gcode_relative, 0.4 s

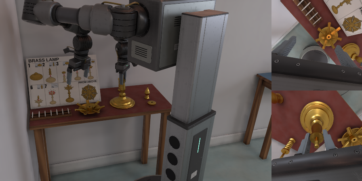R 448 -70 851, 0 0 -100, -47 88 0, 34. L 456 234 943, 24 4 -97, 22 -98 1, 110. Base. Camera -707 910 1496, 66 -62 -42, -67 -74 4

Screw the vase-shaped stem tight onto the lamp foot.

T1 G91 G1 X0.3 Y0.1 Z0.0 A0.0 B0.0 C-4.0 S0.0
